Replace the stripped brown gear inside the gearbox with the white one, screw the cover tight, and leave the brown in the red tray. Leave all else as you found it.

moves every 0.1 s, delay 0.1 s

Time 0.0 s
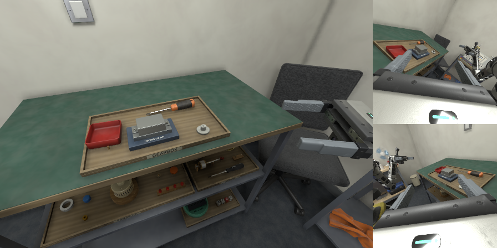C538 R549546310403507523523499597110e595589244 L427542281566507575574475438110e413596203 E483539

hold
B500500497
B500500490
B500500480
B500500470
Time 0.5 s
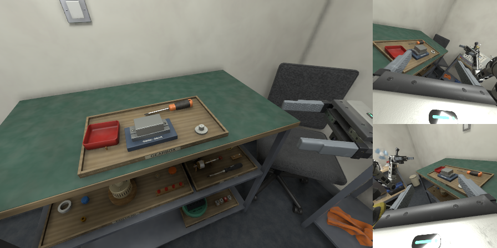C538 R549546310403507523523499597110e595589244 L427542281566507575574475438110e413596202 E483539

R501500500 B500500460
B500500452
L501500501 B500500444
B500500436
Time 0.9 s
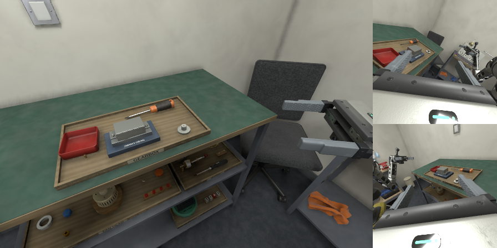C538 R549546310403507523523499597110e594589246 L427542281566507575574475438110e413596201 E483539

B500500430
R500500499 B500500425
B500500422
B500500419
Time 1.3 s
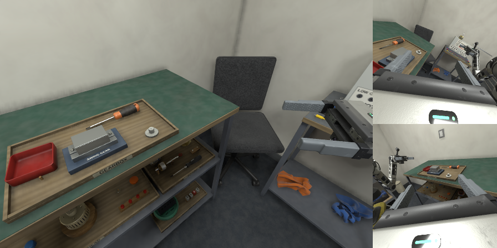C538 R549546310403507523523499597110e594589246 L427542281566507575574475438110e413596201 E483539

R501500500 B500500418
B500500418
B500500420
B500500423
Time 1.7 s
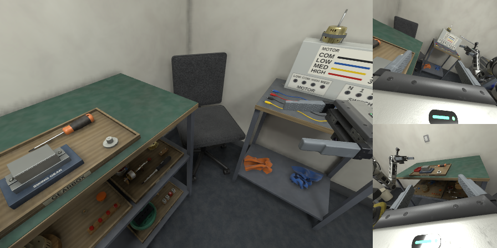C538 R550546310403507523523499597110e595589244 L427542281566507575574475438110e413596203 E483539

B500500426
R499500500 B500500431
B500500437
B500500445
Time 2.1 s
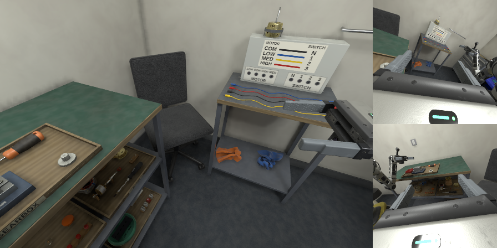C538 R549546310403507523523499597110e595589244 L427542281566507575574475438110e413596203 E483539

B500500453
R499500501 B500500462
B500500471
L499500499 B500500481
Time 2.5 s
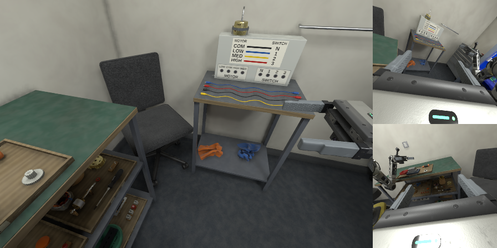C538 R549546310403507523523499597110e595589244 L427542281566507575574475438110e413596203 E483539

hold
B500500498
R499500500 B500500499
B500500497
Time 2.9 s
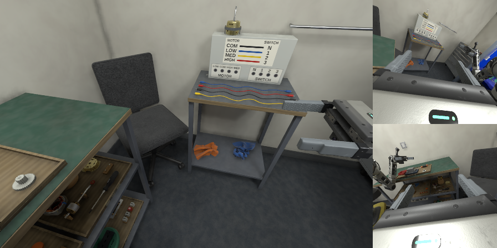C538 R549546310403507523523499597110e595589244 L427542281566507575574475438110e413596203 E483539

R500500500 B500500495
B500500493
B500500492
B500500490
